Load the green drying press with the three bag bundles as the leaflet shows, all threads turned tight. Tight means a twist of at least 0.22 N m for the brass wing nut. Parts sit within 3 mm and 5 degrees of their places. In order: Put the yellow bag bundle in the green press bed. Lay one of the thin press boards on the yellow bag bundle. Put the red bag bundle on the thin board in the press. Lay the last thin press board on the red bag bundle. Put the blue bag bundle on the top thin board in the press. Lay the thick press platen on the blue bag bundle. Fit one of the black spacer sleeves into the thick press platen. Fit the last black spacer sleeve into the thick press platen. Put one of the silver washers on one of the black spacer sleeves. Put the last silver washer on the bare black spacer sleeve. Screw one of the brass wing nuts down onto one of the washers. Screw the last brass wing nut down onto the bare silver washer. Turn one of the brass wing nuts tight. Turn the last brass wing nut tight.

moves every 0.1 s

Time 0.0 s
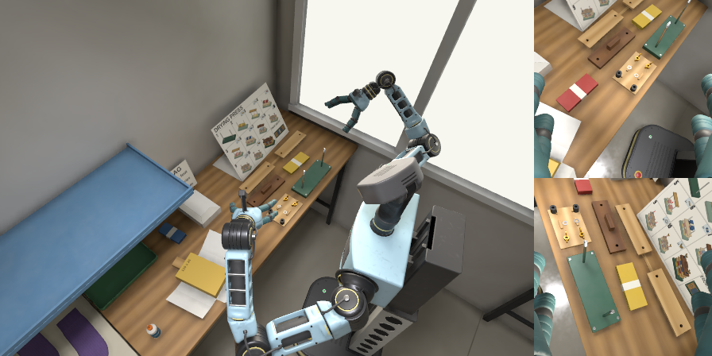C552 R566716506426563479453473584112t519434631i519566631m481566631r481434631e648728474 L484709390512563576599484498112t519566631i519434631m481434631r481566631e486731298

R501499499t500501500i500499500m500499500r500501500 L501500498
R499503499t500512500i500488500m500488500r500512500 L500499495501499501500
R496508501501500499500 L499498488
R491519503502499496500t500511500i500489500m500489500r500511500 L496497476504496503500
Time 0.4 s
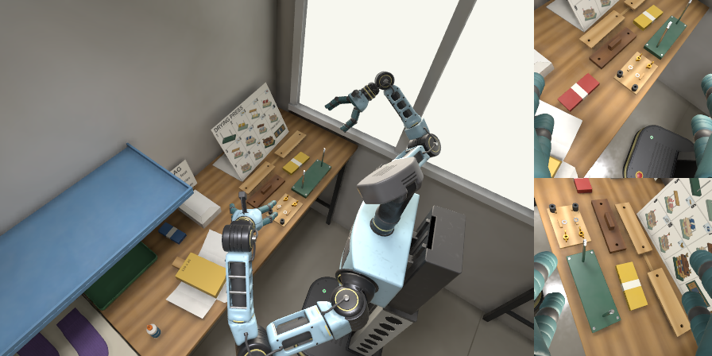C552 R565718507426564479453473584095t519445631i519556632m481556632r481444632e648728474 L484709389511563577599485499112t519566631i519434631m481434631r481566631e487731296

R485531506504499493500t500510499i500490499m500490499r500510499 L494497463507493505500
R479542508505498489500t500502500i500499500m500499500r500501500 L492497455511491507500
R475549510507498486500t500508501i500488501m500488501r500512501 L492496453512489508500
R473553511508497483500t500504500i500496500m500496500r500504500 L493496454513489508500
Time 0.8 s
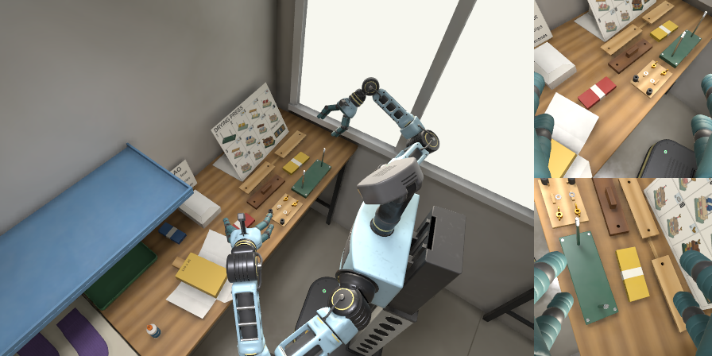C552 R558732510436574481447475581080t519452632i519548632m481548632r481452632e646726476 L481708374497553585599492508112t519566631i519434631m481434631r481566631e496734280

R472554512509497481500i500497499m500497499r500503499 L494497456513489509500e549514453
R473553512510497480500t500499499r500498499 L494497456513490509500e540532474
R474552511510496480500t500510499i500485499m500485499r500515499 L493497454513490508500e530549495
R474551511509496480500t500501500i500498500m500498500r500502500 L492497456511492506500
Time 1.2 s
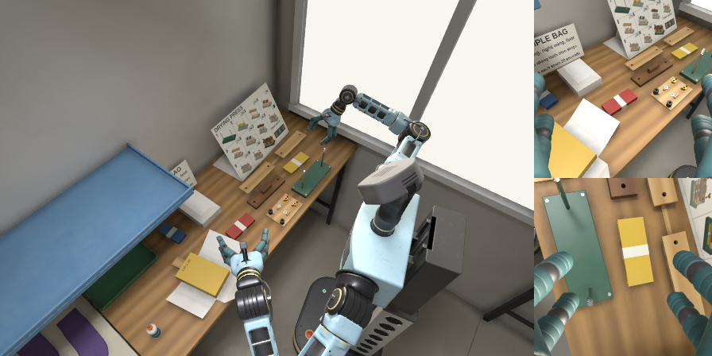C552 R549751514456589486438481576067t519458631i519541631m481541631r481458631e638722484 L478706360482538591598500519112t519566631i519434631m481434631r481566631e510744269

R474551511509496480500t500508500i500487500m500487500r500513500 L492498464508494504500
R473552511509496480500t500495500i500506500m500506500r500495500 L495499476504496502500
R473553512509496480500t500496500r500495500
R473555512508496481500t500495500
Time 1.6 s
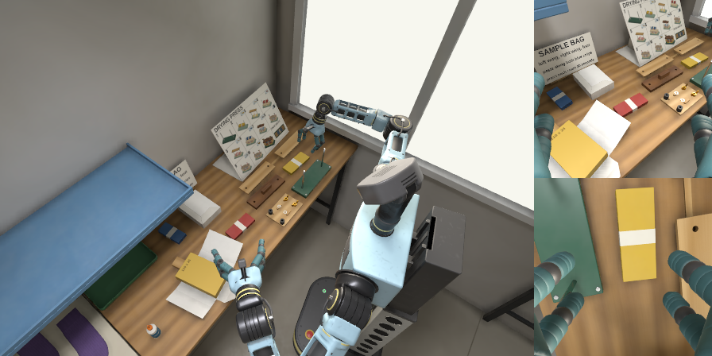C552 R540769519478597493431490571071t519456631i519543631m481543631r481458631e624721492 L476706352477532592597501524112t519566631i519434631m481434631r481566631e514753271

R474557511507496482500
R477557509506496484500
R482555507506497487500e456508508
R488546505505498491500
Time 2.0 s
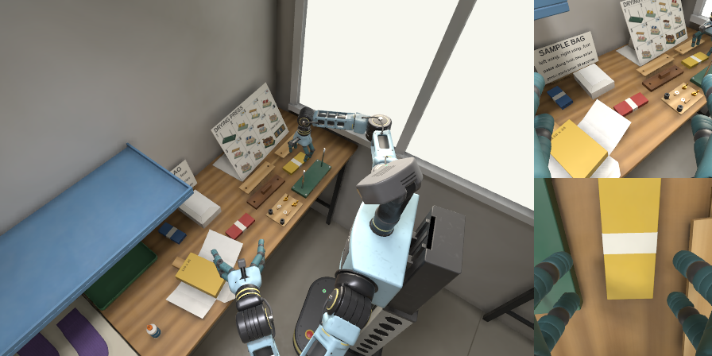C552 R533788522497600498426499568074t519455631i519545631m481545631r481455631e607724496 L476706352477533592597501524112t519566631i519434631m481434631r481566631e514753271

R494534502503499495500
R499521500
hold
hold
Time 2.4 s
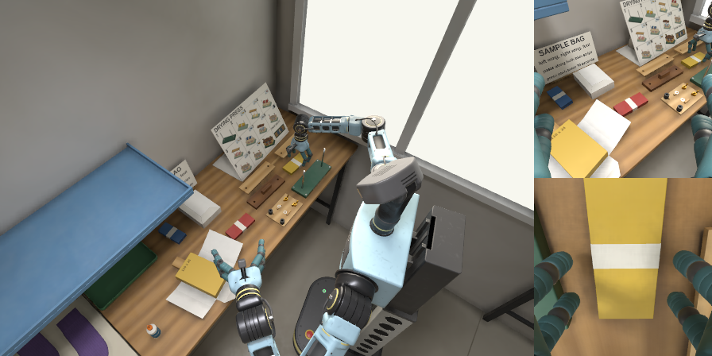C552 R532796523500600500426500567074t519455631i519545631m481545631r481455631e602725497 L476706352477532592597501524112t519566631i519434631m481434631r481566631e514754272

L501500499
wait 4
L502499499
R501498499
hold
hold
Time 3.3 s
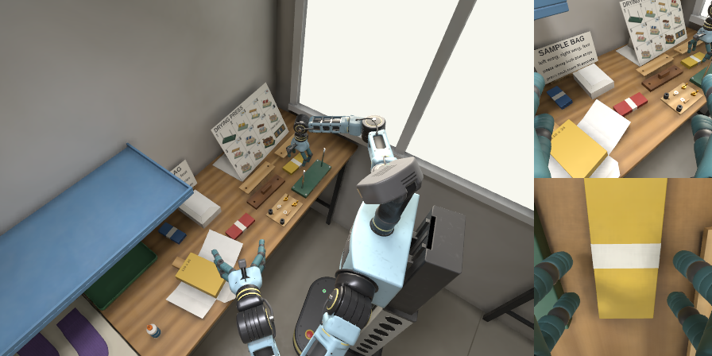C552 R532795522500600500426500567074t519455631i519545631m481545631r481455631e602725497 L476706352477532592597501524112t519566631i519434631m481434631r481566631e514754272

hold
R501500500
R501504500
R500509501
R500513501
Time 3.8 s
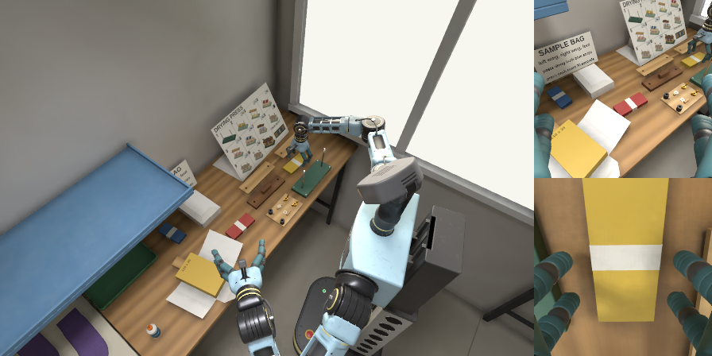C552 R532797523500600500426500567074t519455631i519545631m481545631r481455631e602725497 L476706352477532592597501524112t519566631i519434631m481434631r481566631e514754272

R500514501t500505500i500495500m500495500r500504500
R500512500
R501509500t500505500r500504500
R501505500t500505500i500495500m500495500r500504500
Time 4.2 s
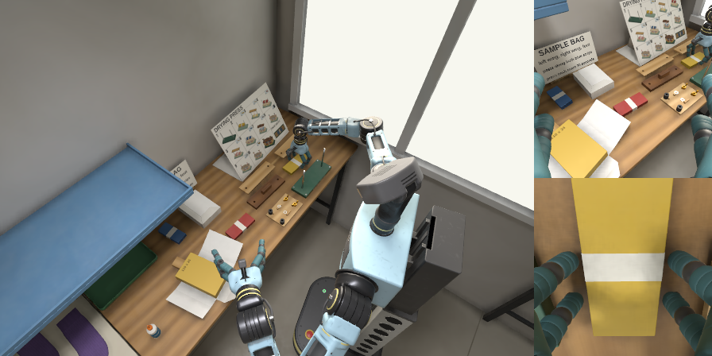C552 R532802523500600500426500567065t519460631i519541631m481541631r481459631e601726497 L476706352477533592597501524112t519566631i519434631m481434631r481566631e514754272

Rt500505500i500495500m500495500r500505500
Rt500505500i500495500m500495500
Rt500505500i500495500m500495500r500505500
Rt500505500i500495500m500495500r500505500
Rt500499500i500500499m500500499r500505500
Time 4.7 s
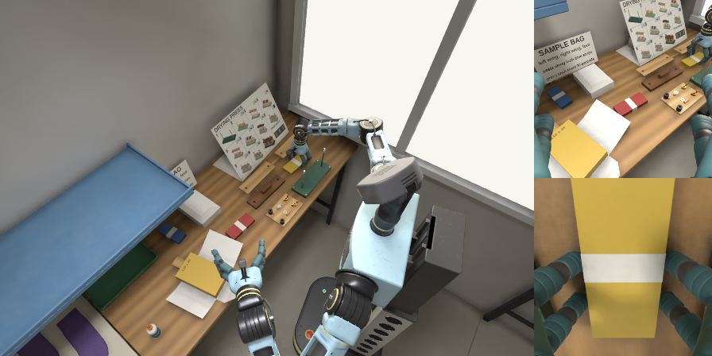C552 R532802523500600500426500567055t519465631i519536631m481536631r481464631e601727497 L476706352477532592597501524112t519566631i519434631m481434631r481566631e514754272

Rt500501500i500499500m500499500r500501500
Rt500505499i500492499m500492499r500507499
Rt500511498i500484498m500484498r500515497
Rt500514497i500479496m500479496r500521495
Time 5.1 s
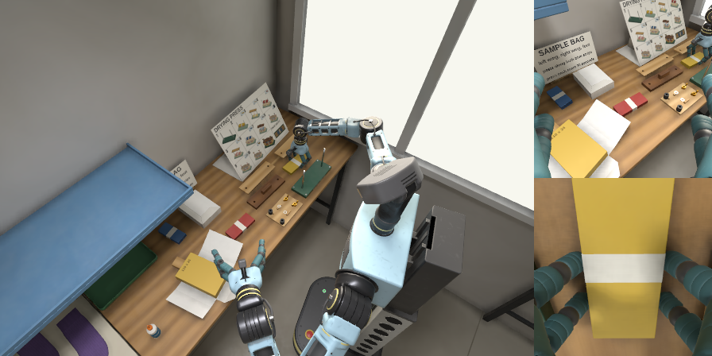C552 R532802523500600500426500567052t519466631i519535631m481535631r481466631e601727497 L476706352477532592597501524112t519566631i519434631m481434631r481566631e514754272

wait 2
Rr500517496
hold
R501496498
R502490496
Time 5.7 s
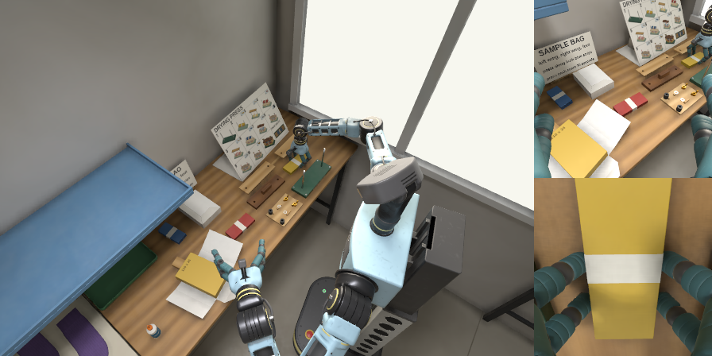C552 R532802523500600500426500567048t519469630i519533631m481533631r481469631e601727497 L476706352477532592597501524112t519566631i519434631m481434631r481566631e514754272

R504483487500498500500
R509477473500495500500
R514476463500493500500
R520480461500493500500
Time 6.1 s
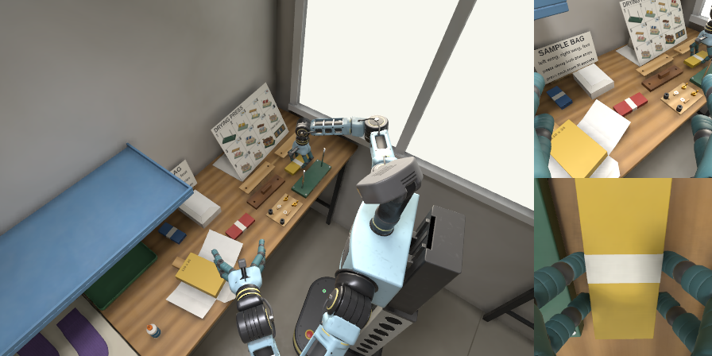C552 R534795516500600500423500564048t519469630i519533631m481533631r481469631e607725496 L476706352477533592597501524112t519566631i519434631m481434631r481566631e514754272

R524486465500495500500
R527492470499497500500
R528497474
R528500476
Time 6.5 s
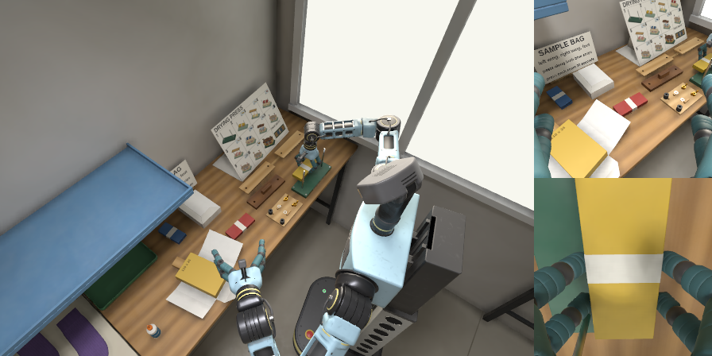C552 R542792505500600501420499560048t519469630i519533631m481533631r481469631e617723494 L476706352477532592597501524112t519566631i519434631m481434631r481566631e514754272

R525504480
R519508485
R512510491
hold
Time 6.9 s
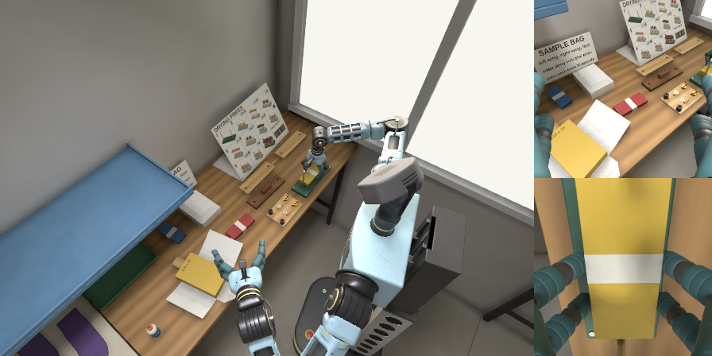C552 R549794500500600500420499560048t519469630i519533631m481533631r481469631e623722492 L476706352477532592597501524112t519566631i519434631m481434631r481566631e514754272

hold
hold
hold
R500502499
R499505498
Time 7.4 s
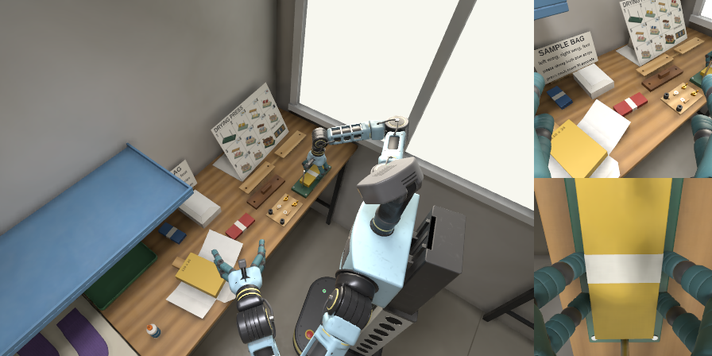C552 R549795500500600500420500560048t519469630i519533631m481533631r481469631e624722492 L476706352477532592597501524112t519566631i519434631m481434631r481566631e514753272

R499507498
R500507498t500508499i500486497m500486497r500513498
R500505499t500503500i500495500m500495500r500504500
Rt500499500i500501500m500501500r500499500
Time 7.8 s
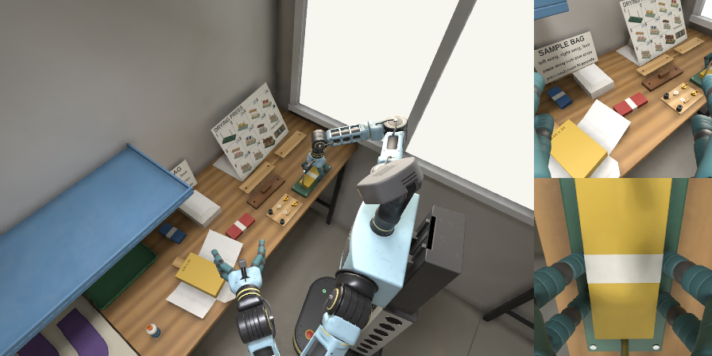C552 R549798499500600500420500560049t519468630i519533631m481533631r481468631e623722492 L476706352477532592597501524112t519566631i519434631m481434631r481566631e514754272

Rt500497500i500503500m500503500r500497500
Rt500495500i500505500m500505500r500496500
Rt500490500i500510500m500510500r500490500
hold
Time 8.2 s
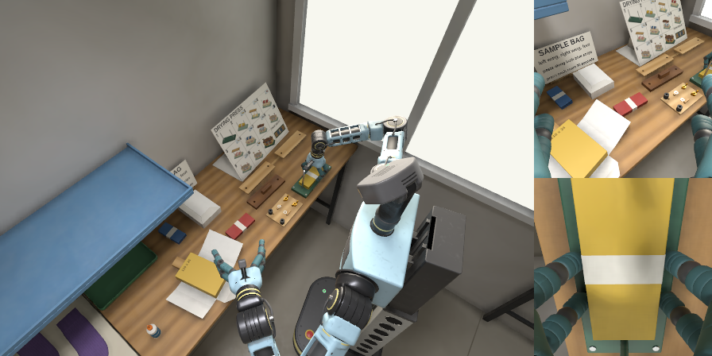C552 R549798499500600500420500560060t519462631i519538631m481538631r481463631e622722492 L476706352477532592597501524112t519566631i519434631m481434631r481566631e514754272

Rt500495500i500505500m500505500r500494500
Ri500501500m500501500
hold
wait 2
R501495499
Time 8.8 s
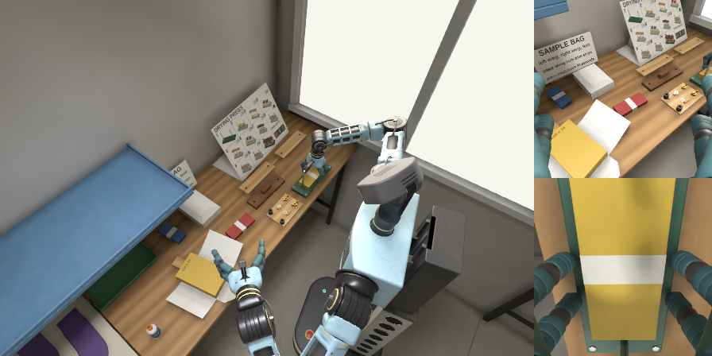C552 R549798499500600500420500560070t519457630i519543631m481543631r481457631e623722492 L476706352477532592597501524112t519566631i519434631m481434631r481566631e514754272

R501489499501500501500
R501480499505500503500
R501473499509500506500
R502471498512500508500e521498492
